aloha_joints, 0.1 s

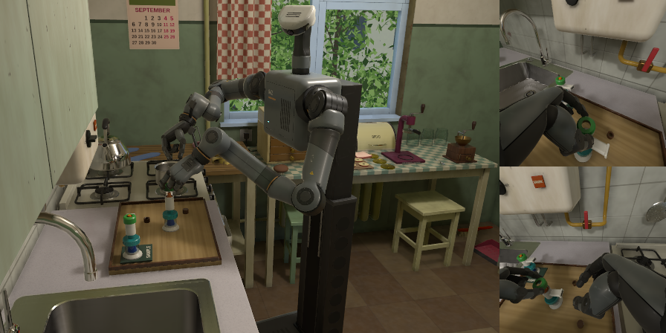R joints 24 77 -41 144 38 -59 115, 482 -112 231, 6 62 -78, 91 -35 -21, 7, tips 17 30 123, 25 62 125, 6 44 74, -13 40 67. L joints 19 26 -44 122 0 -83 104, 537 20 176, 24 -55 -80, -83 -54 12, 18, tips 16 -22 123, 25 -68 125, 6 -45 64, -13 -42 57. Torso joints 808. Camera 864 1374 726, -39 -86 -33, -91 41 2
[0.327, 0.449, -0.774, 2.130, -0.001, -1.452, 1.822, 0.19, 0.016, -0.022, 0.123, 0.025, -0.068, 0.125, 0.006, -0.045, 0.064, -0.013, -0.042, 0.057, 0.423, 1.349, -0.717, 2.516, 0.665, -1.035, 2.001, 0.07, 0.017, 0.030, 0.123, 0.025, 0.062, 0.125, 0.006, 0.044, 0.074, -0.013, 0.040, 0.067, 0.808]

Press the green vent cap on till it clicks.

[0.326, 0.445, -0.774, 2.122, 0.003, -1.449, 1.823, 0.02, 0.019, -0.038, 0.120, 0.024, -0.053, 0.121, 0.006, -0.045, 0.064, -0.013, -0.042, 0.056, 0.423, 1.347, -0.718, 2.514, 0.665, -1.035, 2.000, 0.07, 0.017, 0.030, 0.123, 0.025, 0.062, 0.125, 0.006, 0.044, 0.074, -0.013, 0.040, 0.066, 0.808]
